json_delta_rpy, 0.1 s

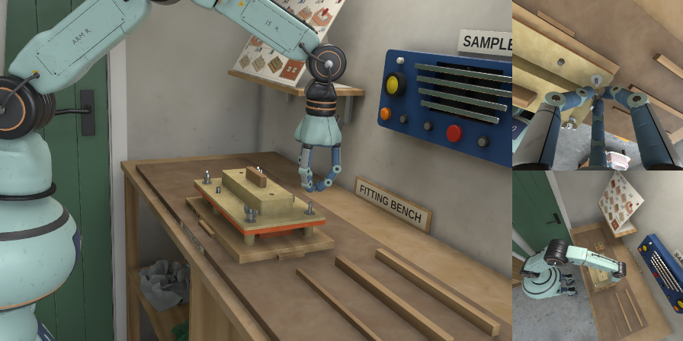R 528 -228 152, 0 0 -100, 0 -100 0, 11, tips 0 -15 147, 12 7 146, -11 7 146. Base. Camera -24 -1071 475, 43 86 -29, 90 -43 6

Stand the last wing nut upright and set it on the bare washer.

{"arm": {"position": {"x": 0.1, "y": 0.6, "z": -5.0}, "grip": 0.00, "middle": {"middle_x": -0.9, "middle_y": -0.3, "middle_z": 0.2}}}
